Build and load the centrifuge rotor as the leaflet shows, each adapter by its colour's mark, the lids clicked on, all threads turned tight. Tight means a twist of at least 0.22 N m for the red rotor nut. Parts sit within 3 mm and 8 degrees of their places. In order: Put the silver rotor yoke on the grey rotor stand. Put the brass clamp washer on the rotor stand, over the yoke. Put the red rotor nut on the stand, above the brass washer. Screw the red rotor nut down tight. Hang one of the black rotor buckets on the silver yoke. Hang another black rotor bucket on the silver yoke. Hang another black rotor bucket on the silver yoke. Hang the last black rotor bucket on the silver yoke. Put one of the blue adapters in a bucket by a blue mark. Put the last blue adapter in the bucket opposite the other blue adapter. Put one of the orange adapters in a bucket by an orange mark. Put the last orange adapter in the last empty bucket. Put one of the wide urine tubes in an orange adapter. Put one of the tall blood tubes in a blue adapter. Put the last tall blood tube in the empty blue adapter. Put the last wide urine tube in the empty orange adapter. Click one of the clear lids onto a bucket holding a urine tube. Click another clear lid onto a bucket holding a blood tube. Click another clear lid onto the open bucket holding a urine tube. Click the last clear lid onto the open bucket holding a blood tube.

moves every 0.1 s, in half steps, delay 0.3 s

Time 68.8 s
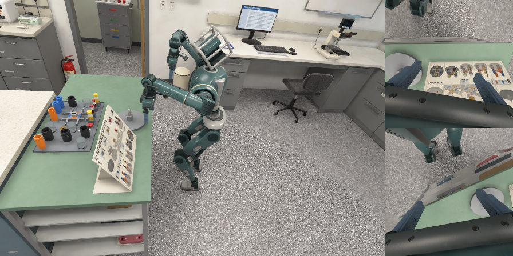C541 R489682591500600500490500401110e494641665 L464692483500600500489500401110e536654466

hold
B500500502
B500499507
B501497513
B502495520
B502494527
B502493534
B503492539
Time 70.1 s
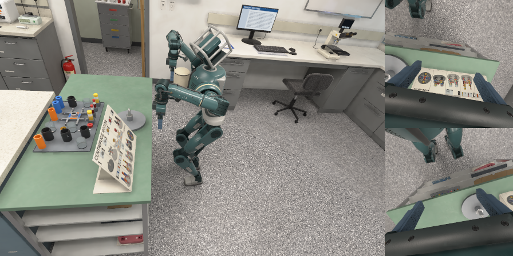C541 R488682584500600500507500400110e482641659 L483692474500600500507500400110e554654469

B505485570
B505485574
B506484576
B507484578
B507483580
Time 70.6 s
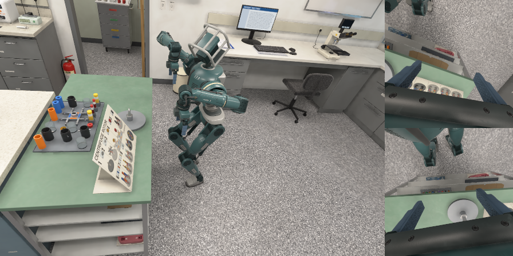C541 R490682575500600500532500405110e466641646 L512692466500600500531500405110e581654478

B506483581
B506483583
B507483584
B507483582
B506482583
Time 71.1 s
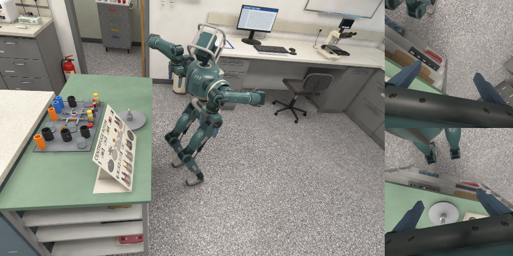C541 R495682563500600500559500419110e451641624 L549692467500600500559500419110e611654499

B506483581
B506483580
B506484577
B506484574
B506485570
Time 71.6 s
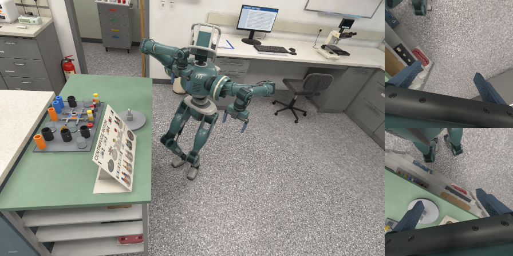C541 R504682554500600500581500442110e443641598 L586692479500600499581500441110e634654529

B505486567
B505487564
B504488559
B504489553
B503490547
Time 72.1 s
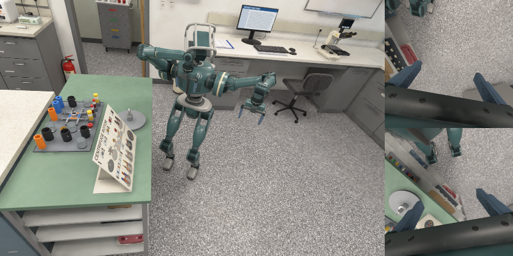C541 R513682549500600500594500466110e443641574 L612692499500600499594500465110e646654561

B503491542
B503492537
B502493530
B501495523
B501497517
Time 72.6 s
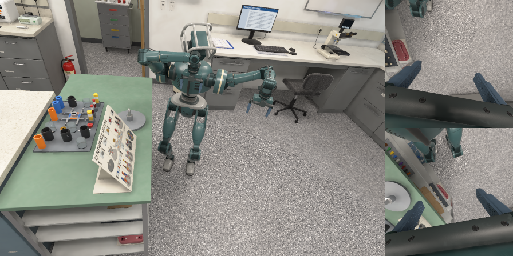C541 R521682546500600500599500484110e447641557 L627692516500600499599500484110e649654584

B501498511
hold
hold
hold
hold
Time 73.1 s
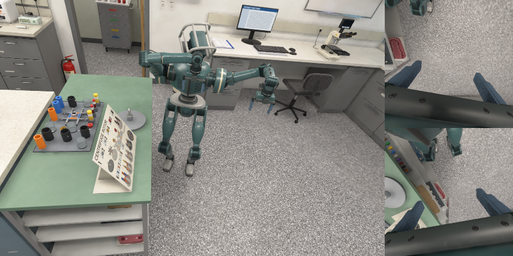C541 R524682546500600500600500491110e450641550 L632692523500600500600500490110e648654594

hold
R497500499500502500500
R493498495499506498500
R487496489500512496500
R478494482500518493500e471512498
R471494478499524491500e462518499
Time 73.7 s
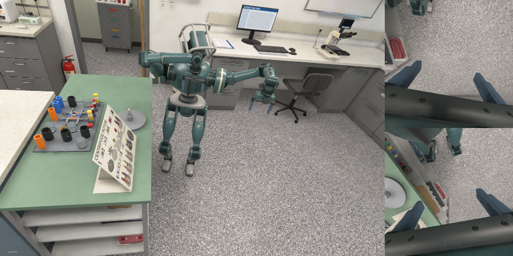C541 R523682546500600500599500490110e449641550 L632692523500600500600500490110e648654594

R463492473498530489500e453520502
R457492469499536487500e446524506
R448494465499540487500e439528510
R440496463501546486500e432532514
R431498461502552483500e428538519
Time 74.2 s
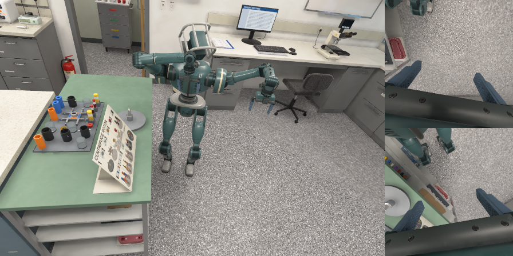C541 R516680540508600498594492468110e440644551 L632692523500600500600500490110e648654594

R423502463502558483500e424542528
R415506464502562483500e423546535
R407510466503566482500e423548542
R400514470506570483500e423550551
R394520476506572483500e427552561
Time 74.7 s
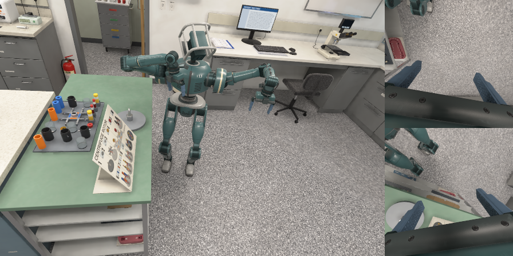C541 R497680530522597491565479427110e421654555 L632692523500600500600500490110e648654594

R391524482506574483500e432554569
R386528490508578482500e437554578
R383530498509578483500e445548585
R384534507508578486500e454544589
R385534518508578486500e462544594
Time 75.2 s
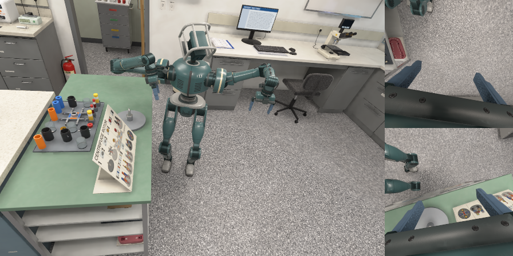C541 R468685523529593479500478403110e400668571 L632692523500600500600500490110e648654594

R389534527508576486500e469542599
R391536535507576489500
R397534541508574491500
R404530546507570492500
R412528551505568493500
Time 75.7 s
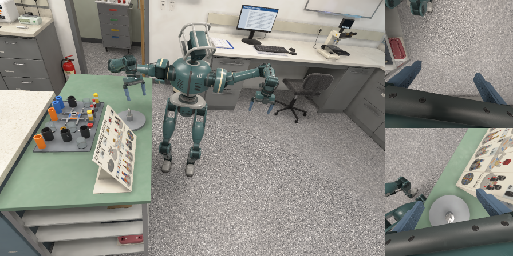C541 R437694527522591466431490429110e388681596 L632692523500600500600500490110e648654594

R420526553504564495500
R427522554504560495500
R436518553503554498500e517500573 Le500500500
R445514553502548499500
R455510547502542499500
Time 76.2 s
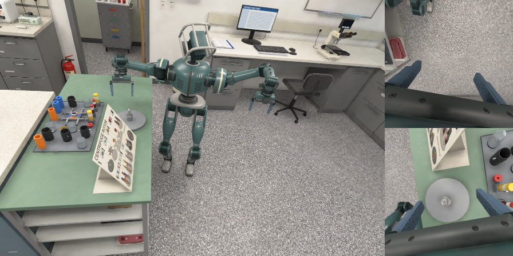C541 R412702540505592461401499485110e388686622 L632692523500600500600500490110e648654594

R463508540502534499500
R469508534503528501500
R479506528501522502500
R486502520500514500500
R492500509500508500500
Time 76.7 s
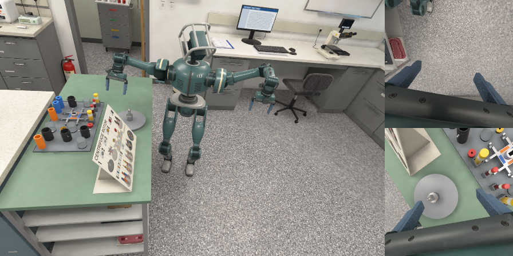C541 R399705553491593464403501526110e392687639 L632692523500600500600500490110e648654594

hold
hold
R502502499500498500500
R509506495500490500500
R517512493500482500500
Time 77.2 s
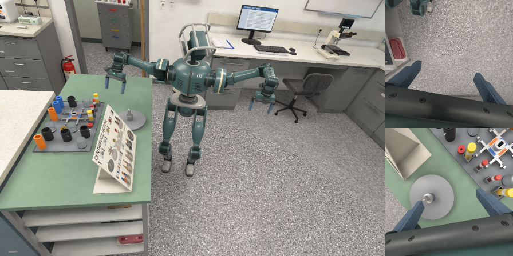C541 R396706556487593465406500535110e394687643 L632692523500600500600500490110e648654594

R524516489502474499500
R527520487502470499500
R529522486500468500500
R529520486500466500500
R531520486502466499500
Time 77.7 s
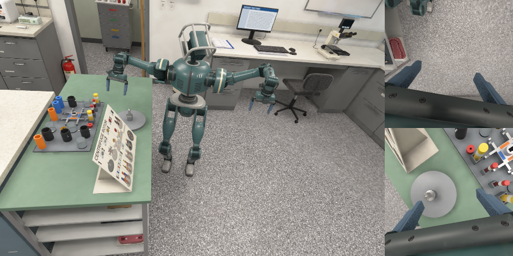C541 R400709554493593464402500520110e394687643 L632692523500600500600500490110e648654594

R531522486502466499500
R529522486500466500500
R529522486500466500500
R530520487500468500500
R531522486503466501500
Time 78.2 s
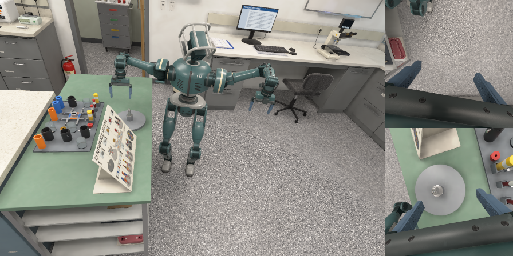C541 R408715550504593464401500488110e393686641 L632692523500600500600500490110e648654594

R530522487503466501500
R528520488500468500500
R528520488500470500500
R526520489500470500500
R518520492500478500500
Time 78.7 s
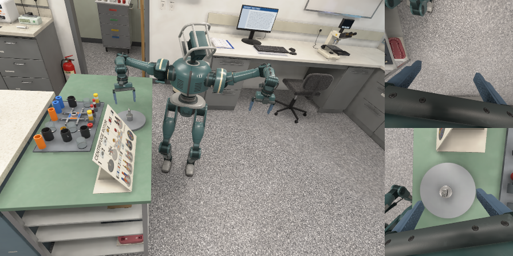C541 R416721547515594469410500457110e391686636 L632692523500600500600500490110e648654594

R513518495500486500500
R505510497500492500500
R502504499
hold
hold
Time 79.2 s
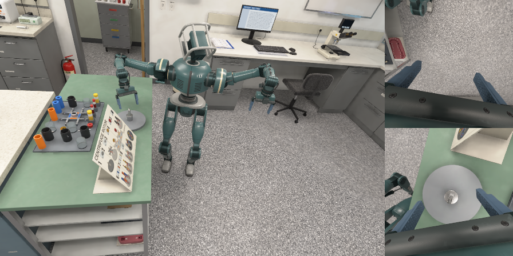C541 R422726544521594473421500439110e390686631 L632692523500600500600500490110e648654594

R488486500500508500460
R474470499499518498460
R461468497497526499460
R454474496497532499461
R450476497497536499500
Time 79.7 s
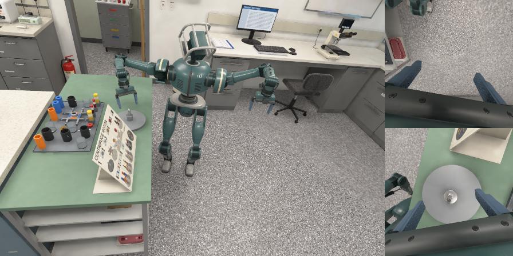C541 R420724544520594472419500442102e390686631 L632692523500600500600500490110e648654594

R447476496497536499500e503504512
R447476496497536499500e501510509
R447478496497536499500e501506506
R445476497496536500500
R448476498496536500500
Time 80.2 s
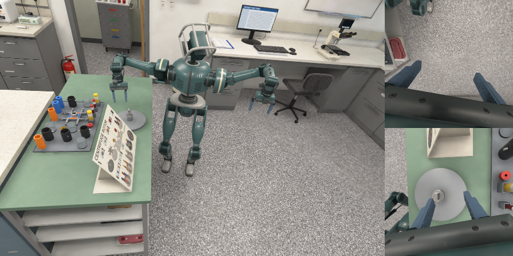C541 R407717543511593464405500470058e391686635 L632692523500600500600500490110e648654594

R448476498497536499500
R448476498498536501500
R448476498497536502500
R446478499497536502500
R446476499497536502500
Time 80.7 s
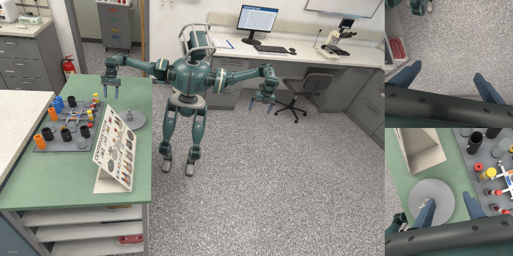C541 R392710542499591460400501505058e391686635 L632692523500600500600500490110e648654594

R446476499497536502500
R446476499497536502500
R446476499497536502500
R447478500497536502500
R447478500498536504500
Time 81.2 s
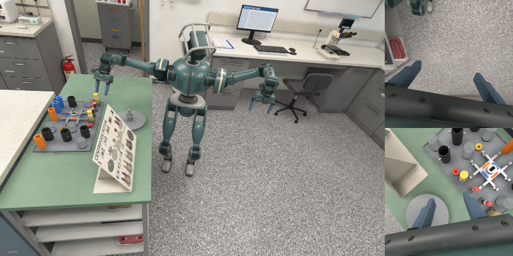C541 R378703542484590460408500538058e390685633 L632692523500600500600500490110e648654594

R447476500498536504500
R447476500498536504500
R447476500498536504500
R447476500499536503500
R450476501499534503500
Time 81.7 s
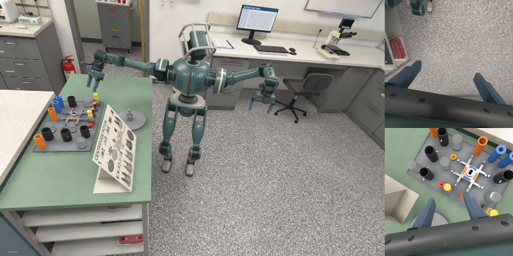C541 R363697542469589466426500567058e389685627 L632692523500600500600500490110e648654594

R450478501498534504500
R460480502498528504500
R470486501499522503500
R484492500
hold
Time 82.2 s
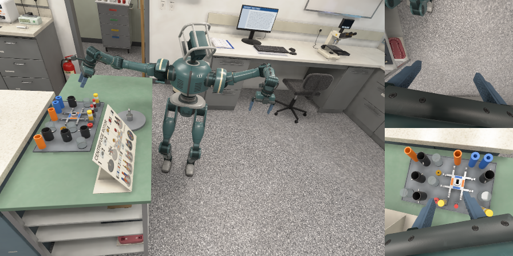C541 R349691542457587476452501588058e387685617 L632692523500600500600500490110e648654594

R498500501501500502500
R500500500
hold
hold
hold
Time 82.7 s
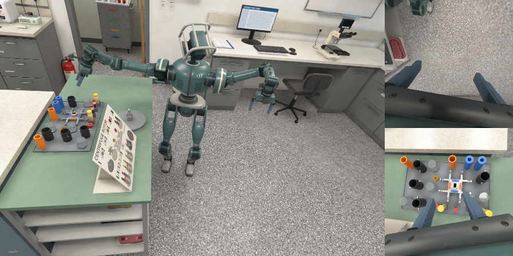C541 R346689542455587479459500591058e387685613 L632692523500600500600500490110e648654594

R491526501501496497500
R481554499503490494500
R473578497506486490500
R467592496506484487500
R466598497506484487500
R466600497506482487500
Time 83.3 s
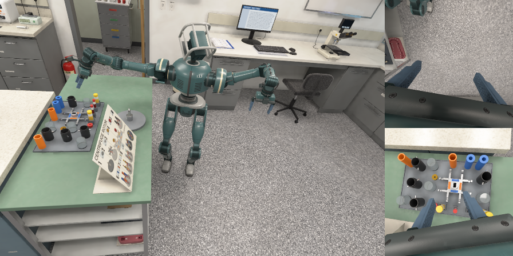C541 R344695542457588479455500589058e387685615 L632692523500600500600500490110e648654594

R466598497507482489500
R466598497507482489500
R466596497507482489500
R468590497508484491500
R476576498508488493500
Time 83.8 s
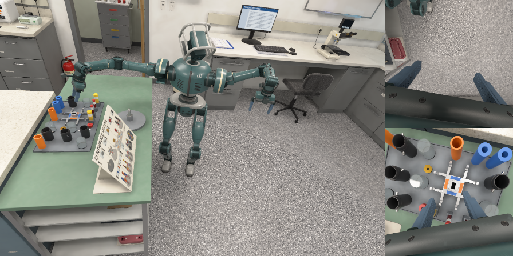C541 R335722541472594480441500581058e387686616 L632692523500600500600500490110e648654594

R486556499504492495500
R494530501502496499500
hold
hold
hold
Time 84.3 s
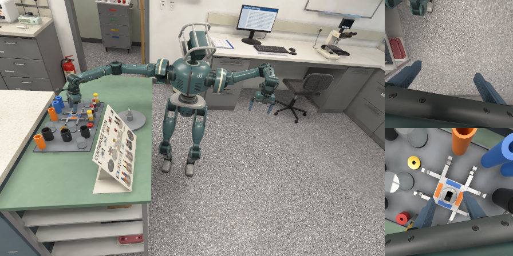C541 R327744540483597483431500573058e387690606 L632692523500600500600500490110e648654594

hold
hold
R501522495
R505542493502500499500
R504540495
R500524500
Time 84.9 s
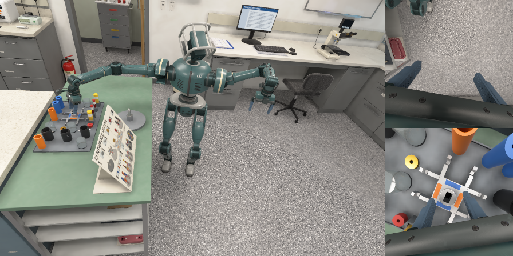C541 R327746540482597483431500572058e387690606 L632692523500600500600500490110e648654594

R500512500
hold
hold
R500500500500500500460
R500500500500500500460
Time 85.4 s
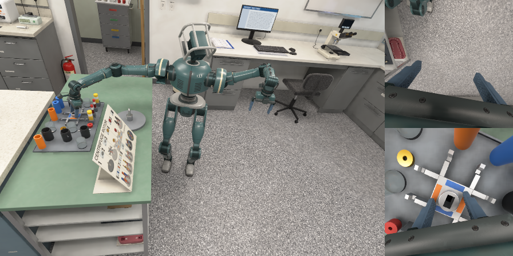C541 R328753539483597484431500572058e387692604 L632692523500600500600500490110e648654594

R500500500500500500460
R500500500500500500460
R502500499499500498490
R502500499499500498490
R502498499500500500490
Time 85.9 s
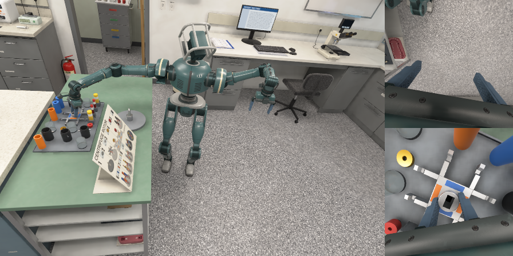C541 R328753539483597484431500572040e387692604 L632692523500600500600500490110e648654594

R502488499
R500476500
R500460500
R500454500498500501500
R500468500
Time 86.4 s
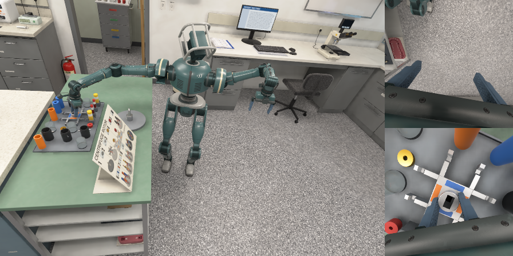C541 R328752539483597484431500572040e387692604 L632692523500600500600500490110e648654594

hold
hold
R501464502
R503430501
R502406499
